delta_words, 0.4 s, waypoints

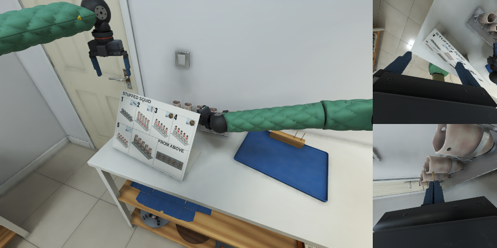R 64 514 712, -39 39 84, 46 87 -19, 1. L -298 263 655, 0 100 0, 100 0 0, 110. Base. Camera 638, 0 63 77, 100 0 0

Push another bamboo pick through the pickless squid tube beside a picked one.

R right 7 down 1 away 20 tipaway 0 close 1 L left 1 down 1 tipaway 0 B500500500
